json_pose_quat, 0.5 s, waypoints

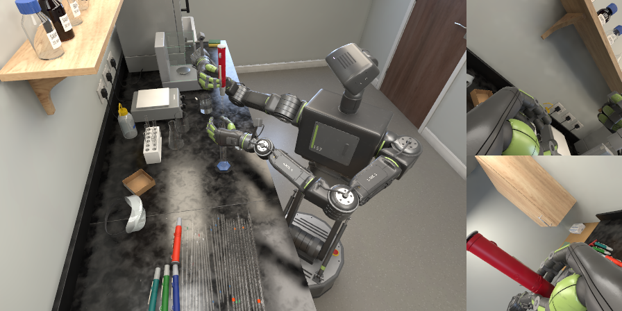R 225 -418 462, 1 100 -2, 100 -1 1, 23, tips 15 30 124, 23 67 125, 6 67 125, -10 43 56, -22 41 51. L 292 -393 336, -54 -84 -1, -84 54 1, 22, tips 15 -28 125, 21 -65 126, 4 -66 126, -12 -66 122, -28 -68 109. Camera 938 150 989, -57 -42 -71, -59 81 0
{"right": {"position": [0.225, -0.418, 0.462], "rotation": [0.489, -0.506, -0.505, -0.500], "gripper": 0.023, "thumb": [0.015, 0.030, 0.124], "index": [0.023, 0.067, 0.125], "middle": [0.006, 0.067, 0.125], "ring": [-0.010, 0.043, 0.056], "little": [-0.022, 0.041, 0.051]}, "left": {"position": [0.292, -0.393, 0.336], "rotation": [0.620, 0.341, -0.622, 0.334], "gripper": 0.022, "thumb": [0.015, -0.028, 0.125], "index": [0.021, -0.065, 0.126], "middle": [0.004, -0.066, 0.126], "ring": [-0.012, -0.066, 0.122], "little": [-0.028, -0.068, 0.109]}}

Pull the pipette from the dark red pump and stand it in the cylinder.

{"right": {"position": [0.225, -0.418, 0.441], "rotation": [0.488, -0.508, -0.506, -0.499], "gripper": 0.008, "thumb": [0.017, 0.046, 0.119], "index": [0.022, 0.059, 0.123], "middle": [0.006, 0.060, 0.122], "little": [-0.021, 0.041, 0.051]}, "left": {"position": [0.286, -0.408, 0.335], "rotation": [0.620, 0.342, -0.622, 0.336], "ring": [-0.012, -0.065, 0.122]}}
